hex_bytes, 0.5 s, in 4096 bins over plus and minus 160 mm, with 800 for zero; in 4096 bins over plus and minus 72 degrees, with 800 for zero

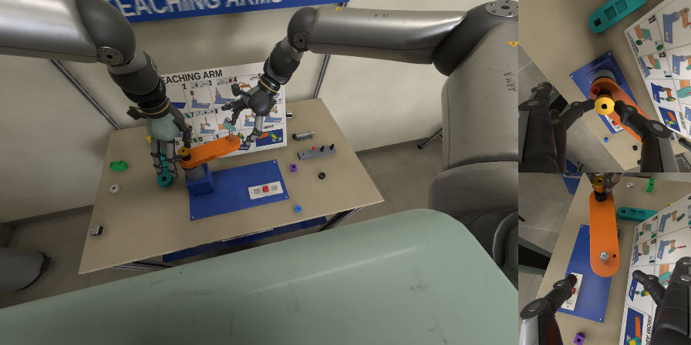R -58 435 408, -53 80 -28, -47 0 88, 83, tips 0 -51 145, 23 101 131, 0 50 147, -23 102 129. L -222 424 323, 1 100 0, 35 0 94, 25, tips 0 22 144, 23 -82 144, 0 -21 146, -23 -77 145. Base. Camera 1487, 0 86 50, 100 0 0

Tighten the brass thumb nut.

8008008008008008005548008008008008008008008008008008008008017F9803800800EA2EA5800800800800800800800800800800800800800800800
